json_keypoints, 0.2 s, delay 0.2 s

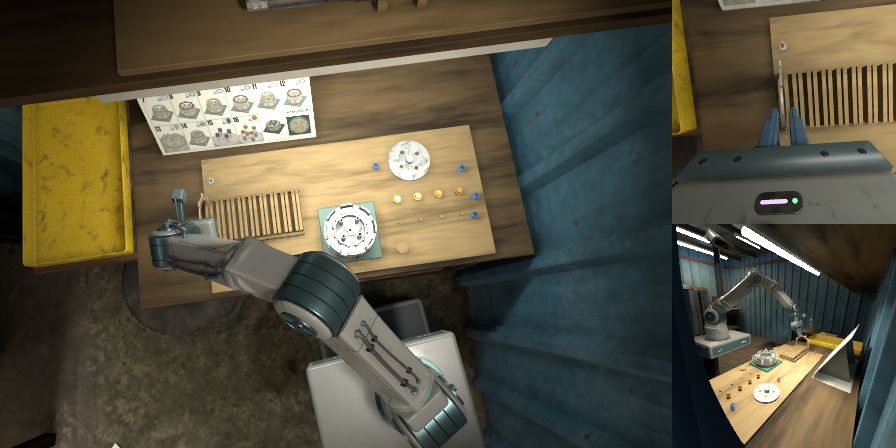R 546 385 128, 38 -3 -92, -9 -100 0, 13. Base. Camera 284 122 1128, 18 -5 -98, -23 -97 0
{"arm": {"points": [499.6, 389.5, 238.9, 547.0, 401.6, 128.1, 544.0, 369.2, 128.1]}, "base": [0.0, 0.0, 0.000]}

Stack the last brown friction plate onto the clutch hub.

{"arm": {"points": [499.3, 390.0, 238.2, 546.6, 395.6, 127.6, 544.8, 375.7, 127.6]}, "base": [0.0, 0.0, -0.001]}
